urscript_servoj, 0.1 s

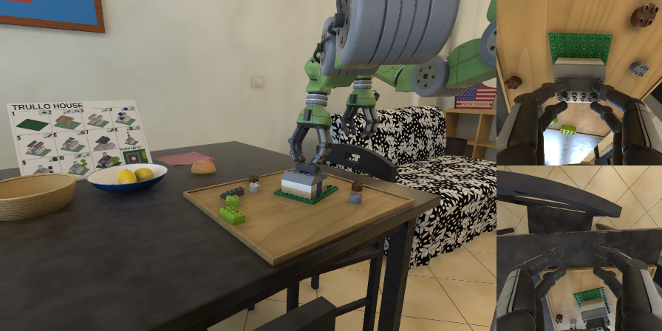R joints 19 -15 74 51 123 143 -75, 477 -338 152, 0 0 -100, -100 2 0, 45, tips 18 -31 147, 18 30 147, -18 30 147, -18 -30 146. L joints -39 -5 81 18 126 130 -174, 428 -45 110, -5 20 -98, -97 -26 0, 36, tips 19 26 147, 18 -26 147, -18 -26 147, -18 26 147. Torso joints 702. Base. Camera -137 541 303, 80 -54 -26, -56 -83 -1
servoj([0.3382, -0.2582, 1.2974, 0.8906, 2.1539, 2.4989, -1.3045]) # right
rq_move(164) # right
set_thumb([0.018, -0.031, 0.147]) # right
set_index([0.018, 0.030, 0.147]) # right
set_middle([-0.018, 0.030, 0.147]) # right
set_ring([-0.018, -0.030, 0.146]) # right
servoj([-0.6810, -0.0955, 1.4165, 0.3139, 2.2018, 2.2610, -3.0295]) # left
rq_move(181) # left
set_thumb([0.019, 0.026, 0.147]) # left
set_index([0.018, -0.026, 0.147]) # left
set_middle([-0.018, -0.026, 0.147]) # left
set_ring([-0.018, 0.026, 0.147]) # left
set_torso([0.702])
set_base([0.000, 0.000, 0.0000])

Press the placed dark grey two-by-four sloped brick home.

set_thumb([0.018, -0.030, 0.147]) # right
servoj([-0.6799, -0.0906, 1.3989, 0.3188, 2.2105, 2.2480, -3.0213]) # left
set_index([0.018, -0.027, 0.147]) # left
